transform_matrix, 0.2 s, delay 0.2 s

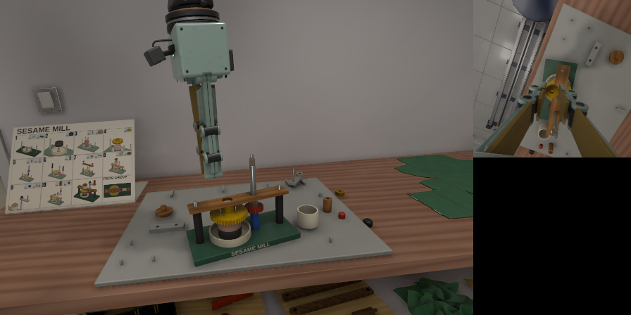R 353 -532 213, 0 -2 -100, 97 25 -1, 26. Base. Camera -128 -547 372, 95 -7 -30, -10 -99 -6
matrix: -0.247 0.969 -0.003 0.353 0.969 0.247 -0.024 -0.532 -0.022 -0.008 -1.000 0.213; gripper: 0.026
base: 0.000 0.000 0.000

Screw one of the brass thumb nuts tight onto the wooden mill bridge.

matrix: -0.403 0.915 -0.001 0.362 0.915 0.403 0.003 -0.482 0.003 0.000 -1.000 0.181; gripper: 0.022
